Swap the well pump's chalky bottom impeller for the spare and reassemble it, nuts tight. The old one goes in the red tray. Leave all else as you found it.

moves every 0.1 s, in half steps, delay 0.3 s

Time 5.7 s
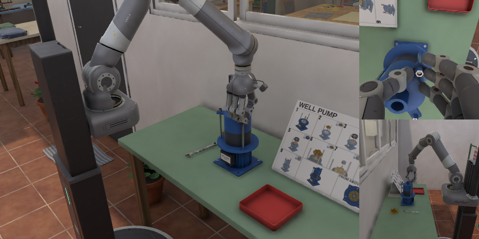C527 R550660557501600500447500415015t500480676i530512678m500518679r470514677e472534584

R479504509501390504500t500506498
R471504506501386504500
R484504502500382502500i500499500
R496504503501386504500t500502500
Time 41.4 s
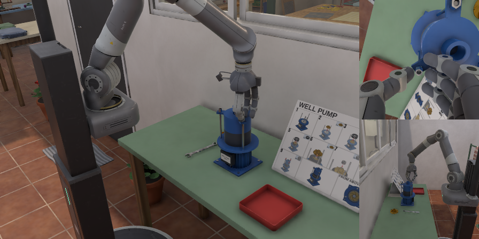C527 R549657558499600500571500571018t500479676i530518678m500520679r470518677e469530557

R500500500500600498500
R500500500500598500500
R500500500500598500500
R500502500500598500500
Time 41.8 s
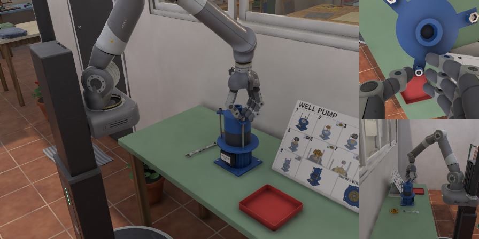C527 R549657558500600500600500502018t500479676i530519678m500520679r470519678e469530562

R498506500500600500500
R500508500498600500500
R500508500498592500500
R500506502500556498500
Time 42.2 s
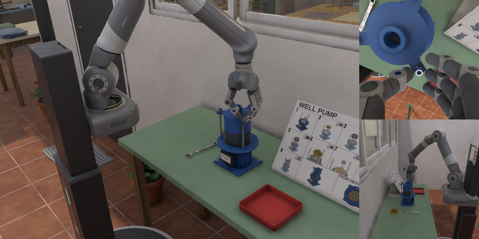C527 R549658558500600500580500440018t500479676i530519678m500520679r470519678e470531567

R500502500500520498500
R500500500500502500500
R500500500
hold
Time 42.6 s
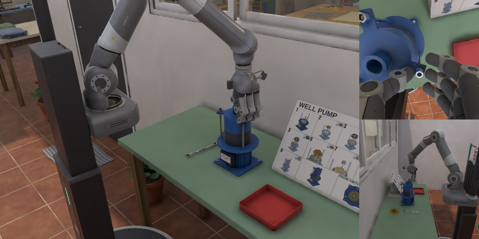C527 R549659558500600500537500407018t500479676i530519678m500520679r470519678e471531571

Rt500505500i500496500m500494500r500497501
R500500500500498500500t500506500i500495500r500496501e499498492
R500500500500494500500i500495500m500494500r500495500
R500500500500488500500t500502499i500499499m500498499r500499499
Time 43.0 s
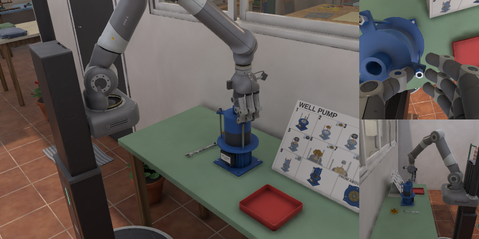C527 R549659558500600500537500407017t500479676i530519678m500520679r470519678e471531571

R500500500500476500500t500503498i500500499m500497498r500499499
R500500500500440500500t500506497i500499499m500496498r500498499
R500498500500408500500t500507497i500498499
R500498498500394500500i500497499m500495498r500497499
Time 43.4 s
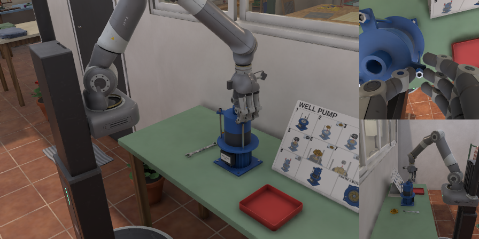C527 R549659558500600500547500412010t500483676i530515677m500516679r470515678e471531569

R500498500500392500500
R500498500500392502500
R502498500500392502500
R502498500502392500500m500494498
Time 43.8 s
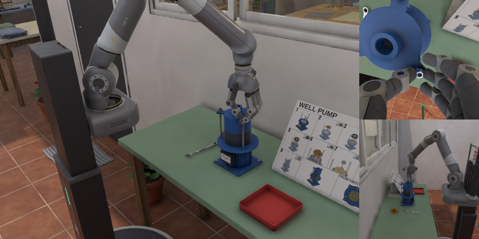C527 R549659558500600499591500459009t500484675i530513677m500516678r470513677e470531564

R500498500502392500500
R502498500500394500500
R502498500500396500500
R500498502500396500500
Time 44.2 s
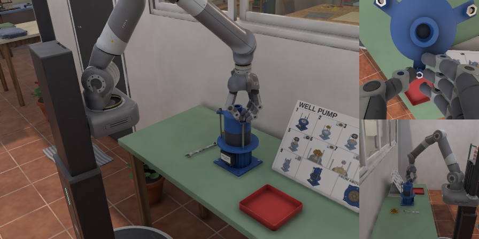C527 R549659558500600500592500539009t500484675i530512676m500516678r470512677e470531559

R500500502500396502500t500507498
R500500502500396502500
R500500502500396500500
R500500502500396500500e498504470
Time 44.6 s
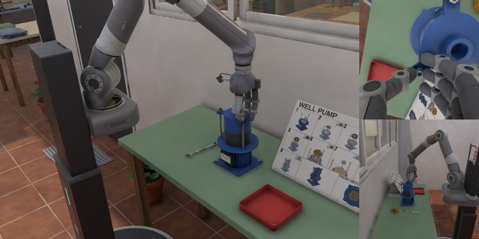C527 R549659557500600500536500593009t500484675i530511676m500516678r470512677e470531554

R498500502500398500500
R498500502500398500500
R498500502500396502500m500493498r500499500
R498500502500420502500
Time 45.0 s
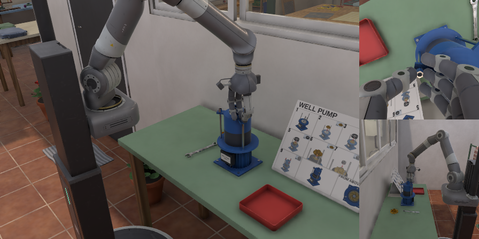C527 R549659558500600499458500591009t500484676i530512676m500516678r470512677e470532547

R498498502500462500500r500501501
R498494500500492500500i500500501
R498488500
R500490500
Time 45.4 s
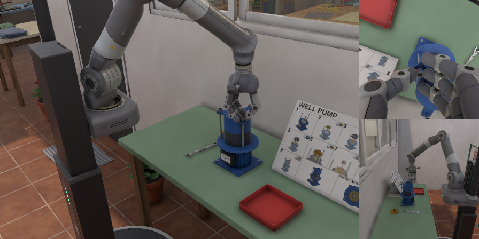C527 R549659558500600499412500547008t500485676i530512676m500516679r470511676e470533544

R500496500
Ri500499499m500491497r500499499
hold
hold
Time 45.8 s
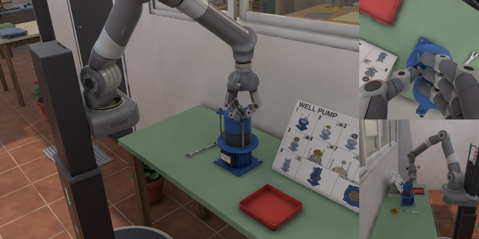C527 R549657558500600499411500546008t500485675i530512677m500517679r470511677e469532544

R481478497500528500500
R460462492500558500500
R436484487500578498500
R419522483500588500500
R417546482500592502500
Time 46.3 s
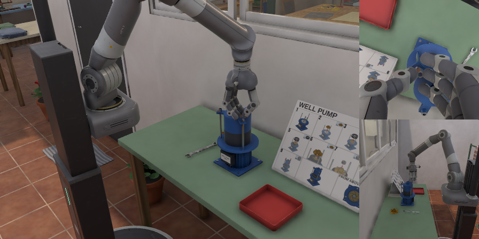C527 R545653557500600499423500564008t500485675i530511676m500517679r470510676e464529546

R419554483500592500500
R421562483500592500500
R427566484500592500500
R435574485500592500500
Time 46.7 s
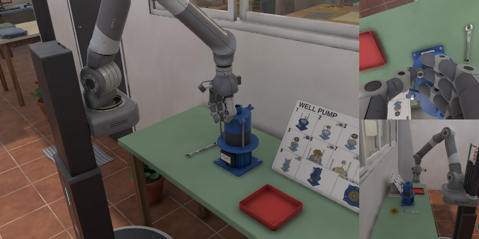C527 R527661553500600500481500598008t500485675i530511676m500517679r470510676e455524551

R442580488500592500500
R450586491500592500500
R458588492500592500500
R467592493500592500500
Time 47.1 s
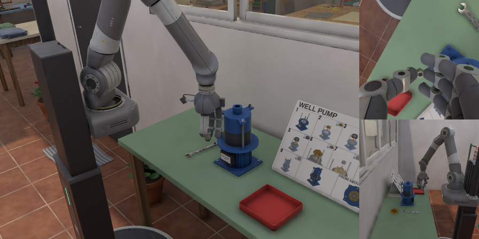C527 R511680550500600500557500582008t500485675i530511676m500517679r470510676e459525552

R473594496498590500500
R481594497498588500500
R490588497500582498500
R493572497500566498500
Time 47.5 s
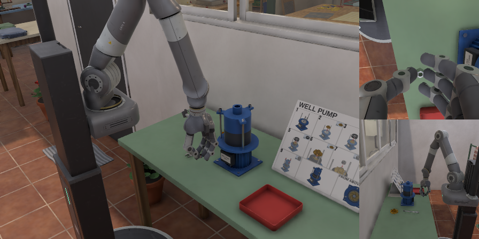C527 R504701549499600500597501526008t500485675i530511676m500517679r470510676e475535554

R496554499500548498500
R498536502500528498500
R500524502
R502516500
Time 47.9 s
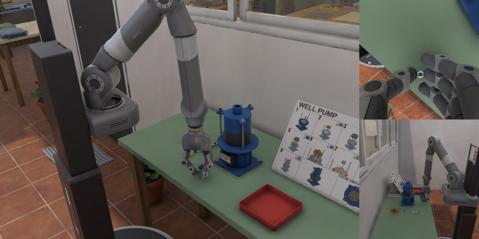C527 R503714548499600500599501483008t500485675i530511676m500517679r470510676e490547552

R500512500500500500500
R500506500
hold
hold
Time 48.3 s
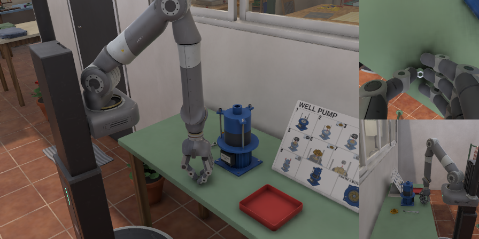C527 R503719548500600500598500478008t500485675i530511676m500516679r470510676e493551551

Rt500503499m500495498
Rt500499500m500499500
Rt500498500i500502500m500502500r500502500
Rt500497500i500503500m500503500r500503500
Rt500497500i500505500m500505500r500505500
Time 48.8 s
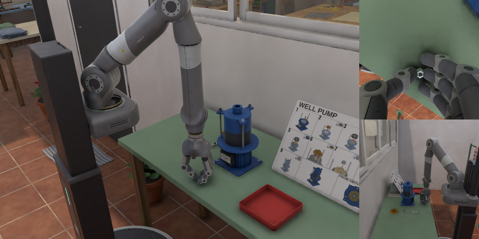C527 R503719548500600500598500478009t500485676i530511676m500517679r470510676e493551551

Rt500494500i500507501m500506500r500507501
Ri500507501m500506500r500507501
Rr500506502
Ri500504501r500504501
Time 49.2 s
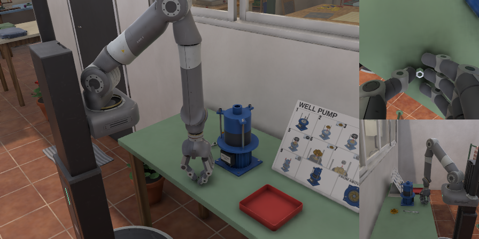C527 R503719548500600500598500478016t500481676i530515676m500520678r470515676e493551551

hold
Rt500499500
Rm500500499r500501500
R500482500500502500500
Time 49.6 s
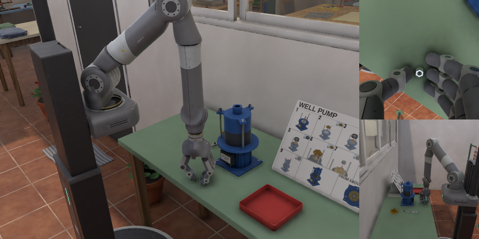C527 R503719548500600500598500478023t500477676i530521677m500524678r470521678e493551551

R500450502500508500500m500499500
R502422502500520500500m500498500
R505404503500534500500
R509396507500542500500
R514396510500546500500
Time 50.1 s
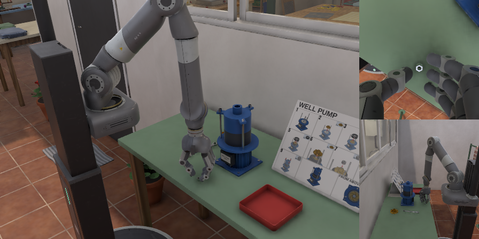C527 R503709548500600500596500471023t500476676i530521678m500523678r470521678e485543554

R518398516500546502500
R527400518500546502500
R536402523500546502500
R542406528498546502500
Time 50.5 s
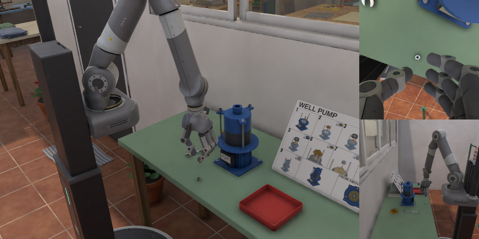C527 R507683551501600500578500438022t500476676i530521678m500522678r470521678e465528567

R551414535498546502500
R560424540500546502500
R569434545500546502500
R578444550500546500500
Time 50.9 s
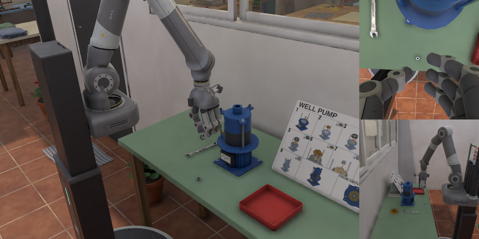C527 R515665556500600500556500417022t500476676i530521678m500522678r470521678e451522572

R583454555500546500500
R585464559500548500500
R585472559500546500500
R587478560500546500500
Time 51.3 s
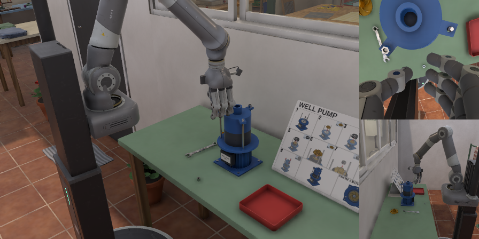C527 R531653567500600500523500403022t500476676i530521678m500522678r470521678e453523578

R587490558500546500500
R585506557500544498500
R569526545500538498500
R540544529500530498500
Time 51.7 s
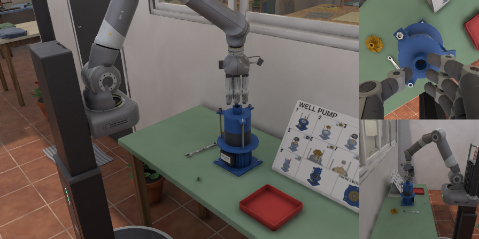C527 R550648580499600499487499401022t500476676i530521678m500522678r470521678e464531588

R518548512502520498500
R505540503e516512502
R500528498e507504495
hold
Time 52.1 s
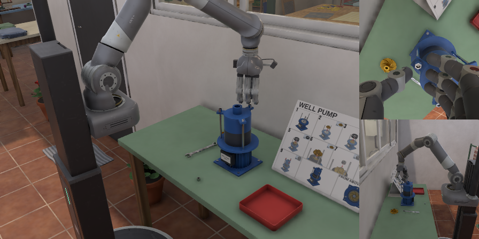C527 R560656587499600499464499407022t500476676i530521678m500522678r470521678e474540596

R495510497
Rr500506502
Rr500507502
Rt500505500i500496500m500496500r500500502
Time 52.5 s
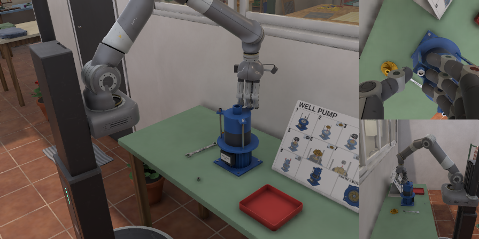C527 R561659588499600499464499407022t500476676i530521678m500522678r470517676e476541596

Rr500499501
R495504495500498500500t500505500m500496500r500498501
R497502496500496498500t500505500i500496500m500496500r500497501
R498502498502490498500t500505500i500496500m500496500r500499501
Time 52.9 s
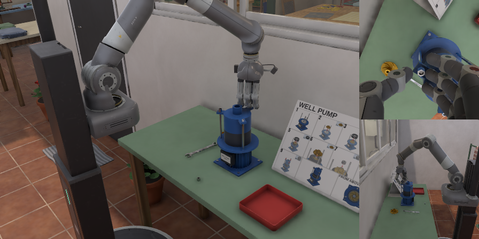C527 R560659587499600499464499407017t500479676i530519678m500519678r470515677e475541596

R498500498502484500500m500496500
R500500498500462500500t500501499i500501500m500499500
R502500498500426500500t500503498i500501500m500499499r500501500
R500500498500404500500t500506497i500499499m500497498r500500499
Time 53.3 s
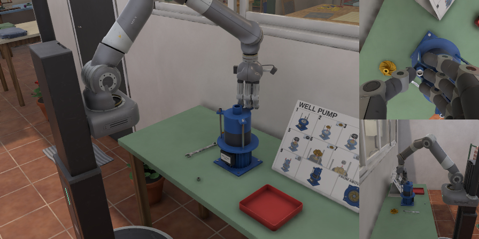C527 R560659587499600500470500405010t500483676i530515678m500517678r470510677e475540595

R500500498502398500500m500495498
R500498500502396500500i500497499r500498499
R500498500500396500500t500506498
R500500500500398500500i500499500r500499500
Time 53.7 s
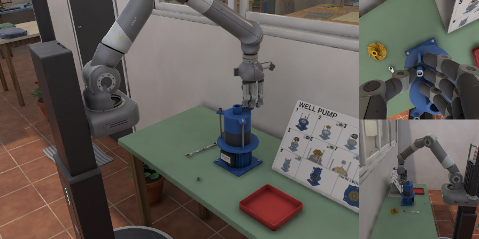C527 R560659587500600499534500406010t500484675i530514677m500517678r470510677e476539589

R502500500500398500500
R502500500500398500500m500494498
R502500500500398502500
R502500500500398502500
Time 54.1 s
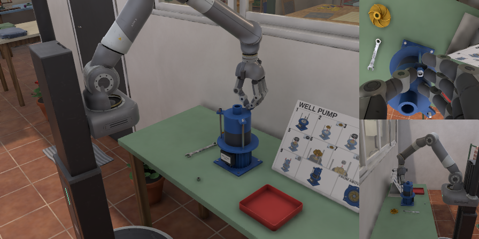C527 R560659587500600499591500459010t500485675i530513677m500518678r470509676e477537582

R502500502502396500500
R502500502502396500500
R500500502500398502500
R500500502500398502500
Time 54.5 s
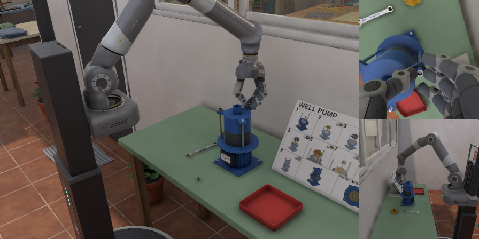C527 R560659587500600499593500536009t500485675i530513677m500517678r470509676e478537575

R500500502500398500500
R501500504500398500500
R501500504500398502500
R500502502502398502500
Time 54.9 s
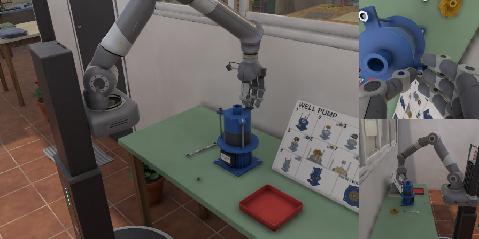C527 R560659586500600499531501595009t500484675i530513677m500517678r470509676e479537569

R500502502502396500500
R501502504500396500500
R501502504500398500500
R499502504500422502500
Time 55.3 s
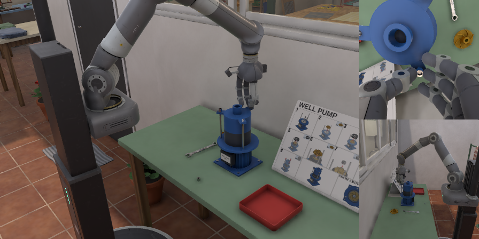C527 R560659586500600500464500593009t500484675i530513677m500516678r470509676e480537563

R498502502500462502500
hold
hold
R498502502500504500500t500504499m500497499
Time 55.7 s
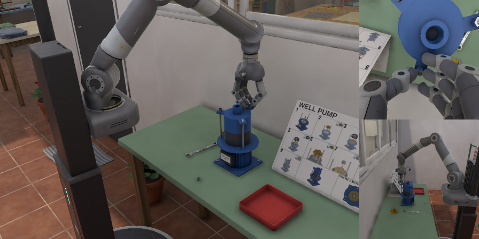C527 R560659586500600499420500559008t500485675i530513677m500516678r470509676e481538559

R498502502500508500500t500501500m500499500
R498500502500518500500t500499500i500501500m500501500r500501500
R498496502500532500500t500498500i500503500m500502500r500503500
R498494502500562500500t500497500i500504500m500504500r500504500
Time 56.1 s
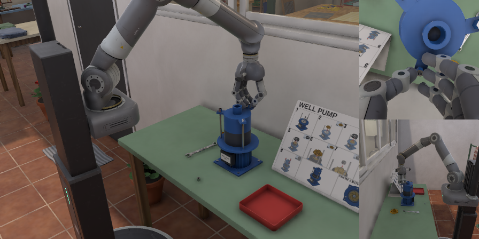C527 R560659586500600499422500562009t500484676i530513677m500517678r470509676e481538560

R498492500500590500500t500497499i500503500m500503500r500504500
R500494502500602500500m500501500
R500498500500604500500t500498500m500499500r500505501
R500500498500604500500i500502501m500499500r500505501
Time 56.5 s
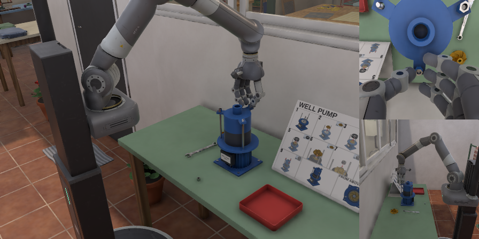C527 R560658587500600499465500594015t500481675i530516677m500520678r470513676e479537563

R500500500500602500500t500498501r500505501
R500500500500602498500i500502501
R500500500500604498500i500502501r500502501
R500500500500604500500
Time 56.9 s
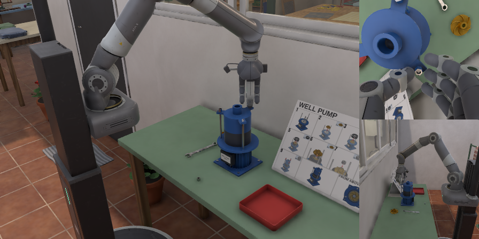C527 R560657587499600500533500595016t500480675i530518677m500519678r470517677e478536569

R500500500500602500500
R500500500500602500500m500501500
R500500500500602500500
R500500500500602500500
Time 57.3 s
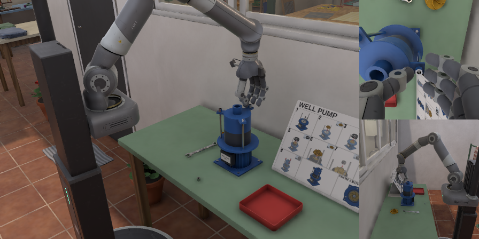C527 R560658587500600500594500534017t500479676i530519678m500519678r470519678e477536575

R500500500500604500500
R500500500498604500500
R500500500498602500500
R500500500500602500500
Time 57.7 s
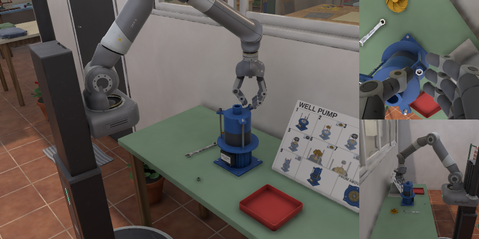C527 R560657587500600500590500456018t500479676i530519678m500520678r470519678e476537581

R498500500500604498500
R498500500500604498500
R500500500500602500500
R502504500500602500500e500508528
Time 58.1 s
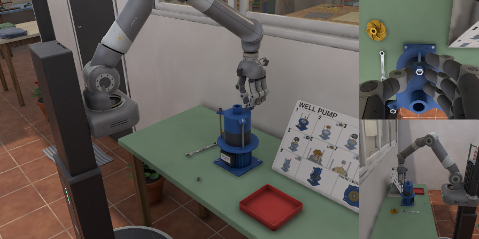C527 R560657587500600500541500409018t500479676i530519678m500520678r470519678e475538588

R502506500498602500500
R496512501500604500500r500501500
R496512501500596498500r500503500
R498506498500558498500r500502500
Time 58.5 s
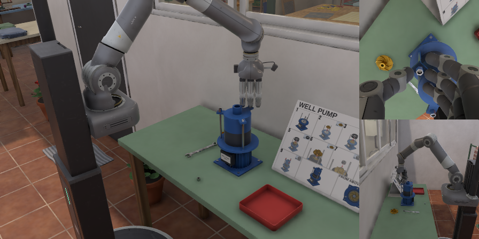C527 R561658587499600500464499407018t500479676i530519678m500520678r470517678e475540595

R500502500500520500500r500501500
hold
hold
R500498500500496500500t500504500i500495500m500496500r500496500
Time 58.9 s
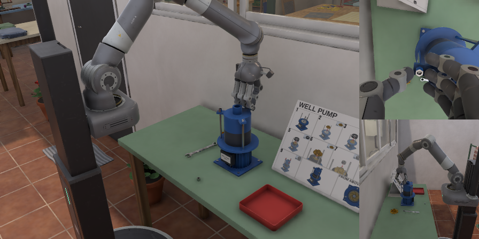C527 R560659587500600500426500433018t500479676i530519678m500520678r470520678e475542600

R500498498500494500500t500505500
R500500498500488500500t500505500i500494500m500496500r500496500
R500500500500476500500t500504500m500495500r500495500
R500500500500442500500t500501499i500499499m500500499r500501500
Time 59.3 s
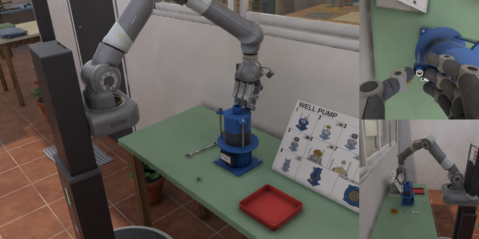C527 R560659587500600500428500431013t500481676i530516678m500518678r470518678e475542600

R500500500500410500500t500504498i500499499m500499499r500500499
R498500500500398500500t500506497i500498498m500497498r500499499
R500500498500396500500t500507497i500497499m500495498
R499500496500396500500m500493498r500504502
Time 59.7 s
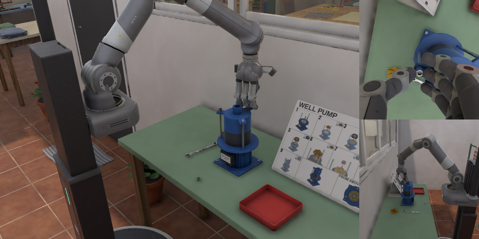C527 R560659587500600500462500407011t500483676i530513678m500517678r470514677e475540595

R502500498500396500500
R502500498500396502500t500504499r500500501
R502500500502396502500r500498499
R502500500502396500500
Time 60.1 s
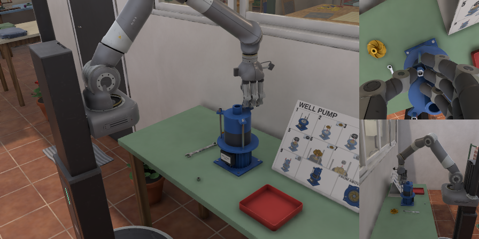C527 R560659587500600499540499408009t500485675i530511677m500517678r470514677e476538588

R502500500500396500500
R502500502500396500500t500505498
R502500502502396500500
R502500502502396500500
